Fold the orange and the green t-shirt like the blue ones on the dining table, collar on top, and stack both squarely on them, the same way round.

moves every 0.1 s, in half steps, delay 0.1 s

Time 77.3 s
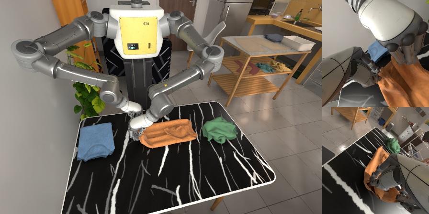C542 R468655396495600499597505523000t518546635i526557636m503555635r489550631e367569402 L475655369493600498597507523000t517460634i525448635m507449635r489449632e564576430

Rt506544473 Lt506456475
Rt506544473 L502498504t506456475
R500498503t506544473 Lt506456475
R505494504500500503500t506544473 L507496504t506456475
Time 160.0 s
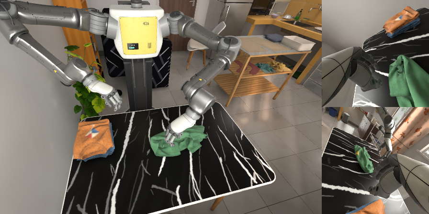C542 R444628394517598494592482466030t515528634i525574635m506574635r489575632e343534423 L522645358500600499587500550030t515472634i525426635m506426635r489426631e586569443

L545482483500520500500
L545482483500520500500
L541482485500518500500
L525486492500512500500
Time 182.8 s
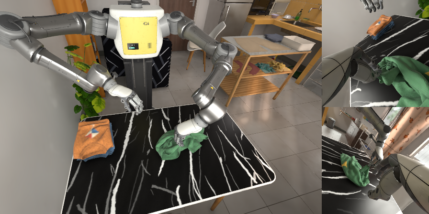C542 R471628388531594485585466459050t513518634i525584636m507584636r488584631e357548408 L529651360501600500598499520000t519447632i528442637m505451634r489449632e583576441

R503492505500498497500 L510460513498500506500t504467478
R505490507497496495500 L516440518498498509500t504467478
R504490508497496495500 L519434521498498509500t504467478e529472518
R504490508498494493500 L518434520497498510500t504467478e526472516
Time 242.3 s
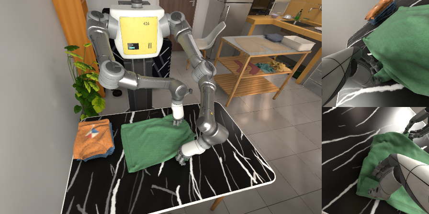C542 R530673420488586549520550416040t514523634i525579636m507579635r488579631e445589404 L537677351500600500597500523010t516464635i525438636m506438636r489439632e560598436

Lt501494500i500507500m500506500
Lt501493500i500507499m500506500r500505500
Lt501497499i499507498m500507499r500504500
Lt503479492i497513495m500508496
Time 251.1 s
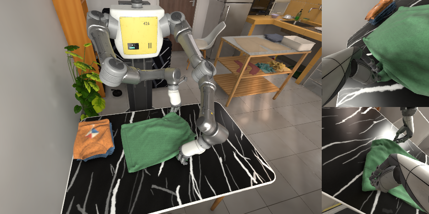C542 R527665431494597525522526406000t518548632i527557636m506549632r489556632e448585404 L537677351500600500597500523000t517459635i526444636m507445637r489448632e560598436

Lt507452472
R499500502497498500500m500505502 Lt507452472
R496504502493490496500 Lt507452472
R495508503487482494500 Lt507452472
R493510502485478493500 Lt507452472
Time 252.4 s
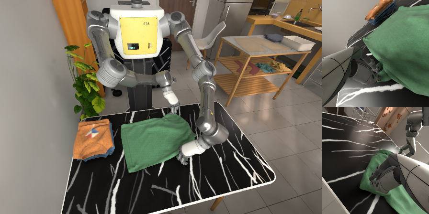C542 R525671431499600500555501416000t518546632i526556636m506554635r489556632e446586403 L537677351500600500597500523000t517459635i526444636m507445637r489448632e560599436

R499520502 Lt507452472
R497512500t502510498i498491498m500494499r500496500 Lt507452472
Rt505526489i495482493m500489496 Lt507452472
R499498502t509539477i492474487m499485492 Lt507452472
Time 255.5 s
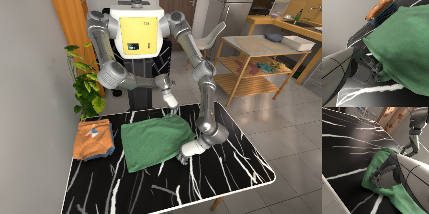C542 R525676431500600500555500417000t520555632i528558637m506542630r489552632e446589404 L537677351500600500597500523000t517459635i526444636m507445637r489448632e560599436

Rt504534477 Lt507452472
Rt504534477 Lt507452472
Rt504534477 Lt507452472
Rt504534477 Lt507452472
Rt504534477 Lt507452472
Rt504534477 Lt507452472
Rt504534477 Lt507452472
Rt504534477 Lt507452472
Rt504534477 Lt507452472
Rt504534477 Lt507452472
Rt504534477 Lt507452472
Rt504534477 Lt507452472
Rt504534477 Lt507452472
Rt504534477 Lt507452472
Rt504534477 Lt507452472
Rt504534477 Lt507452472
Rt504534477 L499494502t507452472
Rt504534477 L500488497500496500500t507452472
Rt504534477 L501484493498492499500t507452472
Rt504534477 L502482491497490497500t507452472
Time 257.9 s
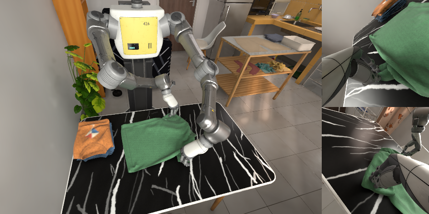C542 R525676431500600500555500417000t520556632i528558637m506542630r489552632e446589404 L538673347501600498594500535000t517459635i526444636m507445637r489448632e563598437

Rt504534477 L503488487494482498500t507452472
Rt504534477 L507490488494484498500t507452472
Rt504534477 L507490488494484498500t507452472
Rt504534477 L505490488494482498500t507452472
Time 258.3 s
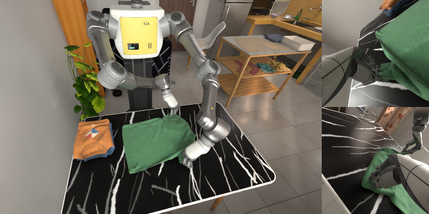C542 R525676431500600500555500417000t520556632i528558637m506542630r489552632e446589404 L540671343503600495589499546000t517459635i526444636m507445637r489448632e566598439

Rt504534477 L505492488494482498500t507452472
Rt504534477 L505496488495482496500t507452472
Rt504534477 L502498488495484496500t507452472
Rt504534477 L500500487494484495500t507452472
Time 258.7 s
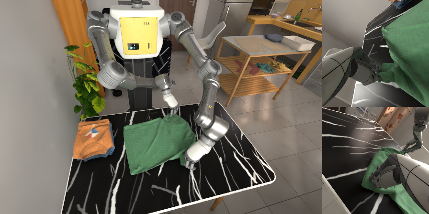C542 R525676431500600500555500417000t520556632i528558637m506542630r489552632e446589404 L542670340506600493582499557000t517459635i526444636m507445637r489448632e569599440

Rt504534477 L500504487494484495500t507452472
Rt504534477 L500504487494484495500t507452472e493502496
Rt504534477 L500504487494484495500t507452472e493500496
Rt504534477 L500502487494484495500t507452472
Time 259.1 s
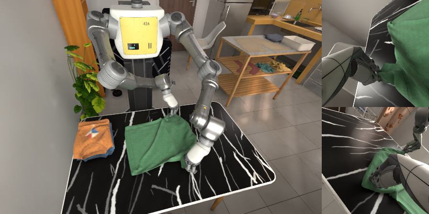C542 R525676431500600500555500417000t520556632i528558637m506542630r489552632e446589404 L542671336510599490574499567000t517459635i526444636m507445637r489448632e569600441

Rt504534477 L498502490495486496500t507452472
Rt504534477 Lt507452472
Rt504534477 Lt507452472
Rt504534477 Lt507452472
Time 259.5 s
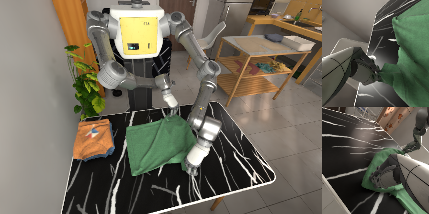C542 R525676431500600500555500417000t520556632i528558637m506542630r489552632e446589404 L543672334513598488568499573000t517459635i526444636m507445637r489448632e568600441

Rt504534477 Lt507452472
Rt504534477 Lt507452472
Rt504534477 Lt507452472
Rt504534477 Lt507452472
Rt504534477 Lt507452472
Rt504534477 Lt507452472
Rt504534477 Lt507452472
R497500503t504534477 Lt507452472
R494500508t504534477 Lt507452472
R493500512t504534477 Lt507452472
R491500514t504534477 Lt507452472
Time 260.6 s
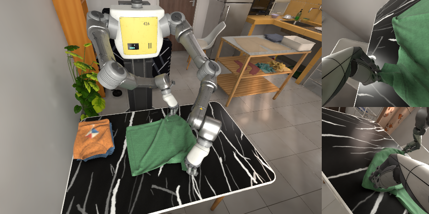C542 R524676432500600500555500417000t520556632i528558637m506542630r489552632e446589404 L543672334513598488569500573000t517459635i526444636m507445637r489448632e568600441

R490500512t504534477 Lt507452472
R490500512t504534477 Lt507452472
R491500514t504534477 Lt507452472
R491500514t504534477 Lt507452472
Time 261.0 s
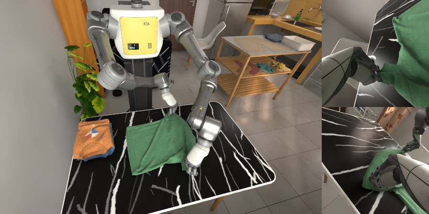C542 R523676434500600500555500417000t520556632i528558637m506542630r489552632e446590404 L543672334513598488569500573000t517459635i526444636m507445637r489448632e568600441

R493500512t504534477 Lt507452472
R493500512t504534477 Lt507452472
R491500514t504534477 Lt507452472
R490500512t504534477 Lt507452472
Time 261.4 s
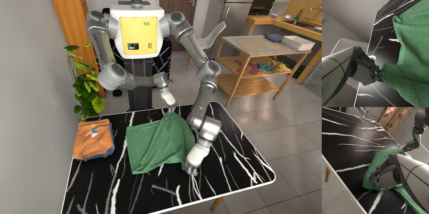C542 R522676437500600500555500417000t520556632i528558637m506542630r489552632e446591405 L543672334513598488569500573000t517459635i526444636m507445637r489448632e568600441

R491500511t504534477 Lt507452472
R493500512t504534477 Lt507452472
R491502514t504534477 Lt507452472
R491502514t504534477 Lt507452472
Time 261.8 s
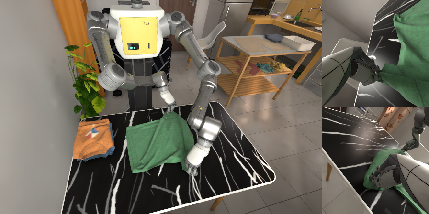C542 R520676439500600500555500417000t520556632i528558637m506542630r489552632e445592405 L543672334513598488569500573000t517459635i526444636m507445637r489448632e568600441

R490500512t504534477 Lt507452472
R490500512t504534477 Lt507452472
R493502512t504534477 Lt507452472
R493502512t504534477 Lt507452472
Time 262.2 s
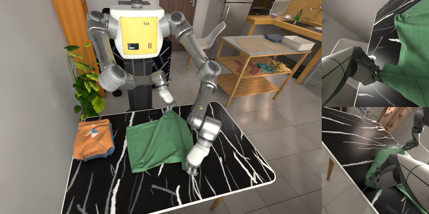C542 R519676441500600500555500417000t520556632i528558637m506542630r489552632e445593406 L543672334513598488569500573000t517459635i526444636m507445637r489448632e568600441

R490500512t504534477 Lt507452472
R490500512t504534477 Lt507452472
R494500511t504534477 Lt507452472
Rt504534477 Lt507452472
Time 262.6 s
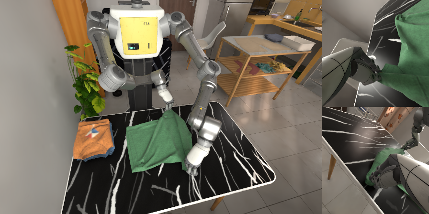C542 R517676444500600500555500417000t520556632i528558637m506542630r489552632e445595406 L543672334513598488569500573000t517459635i526444636m507445637r489448632e568600441

Rt504534477 Lt507452472
Rt504534477 Lt507452472
Rt504534477 Lt507452472
Rt504534477 L500498500498498499500t507452472
Rt504534477 L500500497t507452472
Rt504534477 L499502494498496499500t507452472
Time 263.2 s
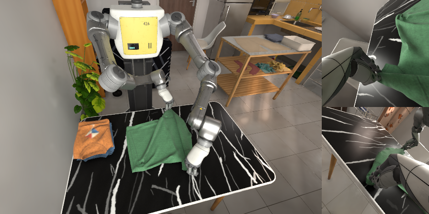C542 R517676444500600500555500417000t520556632i528558637m506542630r489552632e445595406 L543672334514598488568500573000t517459635i526444636m507445637r489448632e568601441

Rt504534477 L499500492t507452472
Rt504534477 L502500491498496499500t507452472
Rt504534477 L499500492498496499500t507452472
Rt504534477 L499502492498496499500t507452472
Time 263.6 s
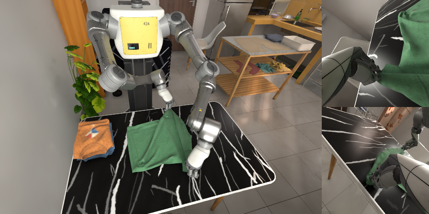C542 R517676444500600500555500417000t520556632i528558637m506542630r489552632e445595406 L544673332514598488566500575000t517459635i526444636m507445637r489448632e566601440

Rt504534477 L499502492498496499500t507452472
Rt504534477 L504502493497496497500t507452472
Rt504534477 L501500493497496497500t507453472
Rt504534477 L501502493t507452472
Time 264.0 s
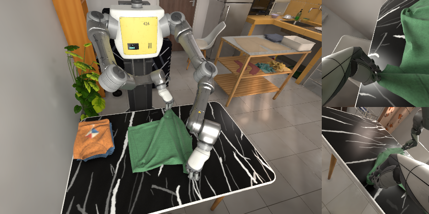C542 R517676444500600500555500417000t520556632i528558637m506542630r489552632e445595406 L544674330515598487564500577000t517459635i526444636m507445637r489449632e563601438

Rt504534477 L499502492498496499500t507452472
Rt504534477 L499500494t507452472
R497500500t504534477 Lt507452472
Rt504534477 Lt507453472
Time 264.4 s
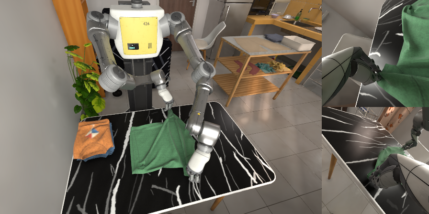C542 R517676444500600500555500417000t520556632i528558637m506542630r489552632e445595406 L544675327516598487562501578000t517459635i526444636m507445636r489449632e560601437

Rt504534477 Lt507453472
Rt504534477 Lt507453472
Rt504534477 Lt507453472
Rt504534477 Lt507453472
Rt504534477 Lt507453472
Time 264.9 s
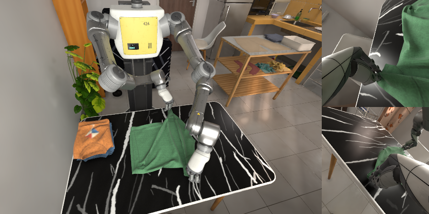C542 R517676444500600500555500417000t520556632i528558637m506542630r489552632e445595406 L544675328516598487562501578000t517459635i526444636m507445636r489449632e560601437

Rt504534477 L498496506t507453472
Rt504534477 Lt507453472
Rt504534477 Lt507453472
Rt504534477 Lt507453472
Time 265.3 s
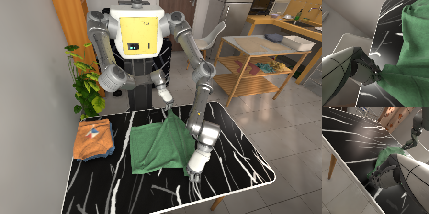C542 R517676444500600500555500417000t520556632i528558637m506542630r489552632e445595406 L544675328516598487562501578000t517459635i526444636m507445636r489449632e561601437

Rt504534477 Lt507453472
Rt504534477 Lt507453472
Rt504534477 Lt507453472
Rt504534477 Lt507453472
R497496503t503529481i491473487m500499499r500502500 Lt507453472
R496494507t500509493i495488494m501510502r500509500 Lt507453472
R497492510t496483501i497506498m502526506r500516500 Lt507453472
R497490510500502500500t496474503i499512499m501528505r500519501 Lt507453472
R498488509i499514500r500512500 Lt507453472
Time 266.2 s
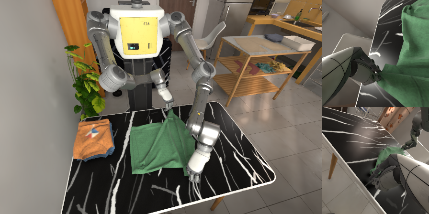C542 R517675445500600500555500417000t519553630i527559636m506551632r489561632e446595406 L544675328516598487562501578000t517459635i526444636m507445636r489449632e561601437

R498488506i499508500r500505499 Lt507453472
R496486505 Lt507453472
R497486503 Lt507453472
R497486503 Lt507453472
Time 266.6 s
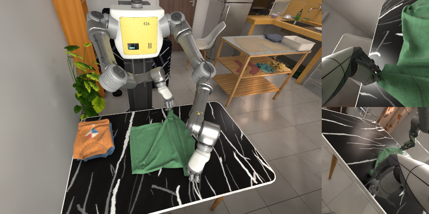C542 R517673446500600500555500416026t515530634i525572635m507572635r488572631e446594406 L544675328516598487562501578000t517459635i526444636m507445636r489449632e561601437

R497486503 Lt507453472
R497486503 Lt507453472
R497486503 Lt507453472
R497486503e501488496 Lt507453472
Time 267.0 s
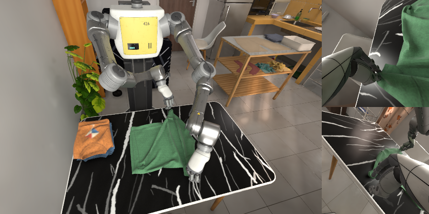C542 R517670447500600500555500416026t515529634i525572635m507572635r488573631e446593406 L544675328516598487562501578000t517459635i526444636m507445636r489449632e561601437

R497486503e503488497 Lt507453472
R497490503e501490496 Lt507453472
Re500494497 Lt507453472
R499498502 Lt507453472
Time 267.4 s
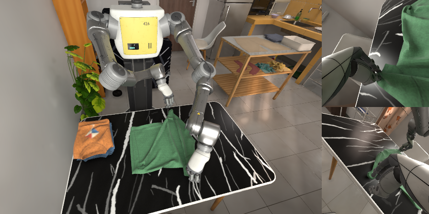C542 R517668447500600500555500416026t515529634i525572635m507572635r488573631e447591405 L544675328516598487562501578000t517459635i526444636m507445636r489449632e561601437

Lt507453472
Lt507453472
Lt507453472
Lt506455475i492527487m498514492r500499500
Lt503472486i496513493m499504495r500492500
Lt500498497i499494499m498490499r500486500
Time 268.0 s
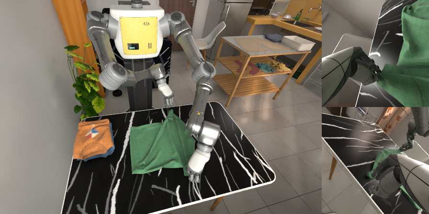C542 R517668447500600500555500416026t515529634i525572635m507572635r488573631e447591405 L544675328516598487562501578000t517459635i526444636m509445636r489448632e561601437

Lt498511499i499486500m497485500r500483500
Lt498515500i499484499m499486499r500488500
Lm500492500r500493500
Lt499504501i500496500m500498500
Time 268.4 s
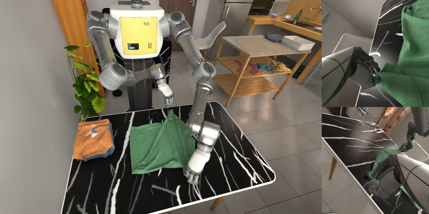C542 R517668447500600500555500416026t515529634i525572635m507572635r488573631e447591405 L544675328516598487562501578020t516467634i525431636m507430635r489431631e561601437

Li500501500
hold
Lt500499500
Li500501500
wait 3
R489482488500496500500 L498474506
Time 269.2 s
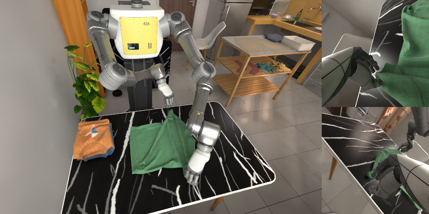C542 R517668447500600500555500416026t515529634i525572635m507572635r488573631e447591405 L544675328516598487562501578026t515471635i525428635m507428635r489428631e561601437

R481466476500490500500 L500450510
R477460471500488500500 L503442515501502498500
R477464471500490500500 L506448518503504500500
R475470474500490500500 L515456525503506503500
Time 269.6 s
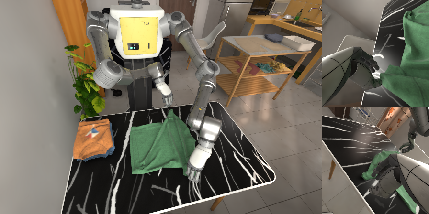C542 R514662443500600500559500420026t515529634i525572635m507572635r488573631e442585401 L545667329517598487563500578026t515471635i525428635m507428635r489428631e567599439

R473474476500490500500e459460477 L526464534505508504500
R472476477500490500500e460460480 L532468539506510505500
R472476477500488500500e456462482 L531470541505512507500
R472478477500490500500e454464483 L530470540505512507500
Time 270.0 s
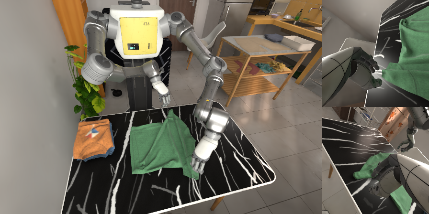C542 R508656437500600500565500424026t515529634i525572635m507572635r488573631e433577396 L550659335514598488567499574026t515471635i525428635m507428635r489428631e577595444

R472478477500490500500 L531468538506510505500
R472476477500490500500 L531468538506510505500
R472476477500490500500 L531470538506512505500
R471478476500490500500 L531470538506512505500
